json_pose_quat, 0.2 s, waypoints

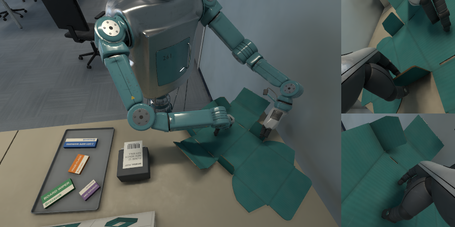R 469 27 797, 1 0 -100, 11 99 0, 44, tips 15 7 124, 14 89 125, 6 44 73. L 614 140 824, 11 2 -99, -20 98 0, 12, tips 15 -28 124, 15 -66 125, 7 -44 75. Base. Camera 622 -446 1464, -47 41 -78, 66 75 0
{"right": {"position": [0.469, 0.027, 0.797], "rotation": [0.004, 0.054, 0.999, -0.002], "gripper": 0.044, "thumb": [0.015, 0.007, 0.124], "index": [0.014, 0.089, 0.125], "middle": [0.006, 0.044, 0.073]}, "left": {"position": [0.614, 0.140, 0.824], "rotation": [0.054, -0.099, 0.994, 0.005], "gripper": 0.012, "thumb": [0.015, -0.028, 0.124], "index": [0.015, -0.066, 0.125], "middle": [0.007, -0.044, 0.075]}, "base": [0.000, 0.000, 0.000]}

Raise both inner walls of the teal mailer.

{"right": {"position": [0.467, 0.022, 0.781], "rotation": [0.000, 0.053, 0.998, -0.016], "gripper": 0.048, "thumb": [0.015, 0.003, 0.124], "index": [0.015, 0.089, 0.126]}, "left": {"position": [0.615, 0.140, 0.823], "rotation": [0.053, -0.099, 0.994, 0.005], "gripper": 0.007, "thumb": [0.015, -0.031, 0.124], "index": [0.015, -0.062, 0.125], "middle": [0.006, -0.044, 0.075]}}
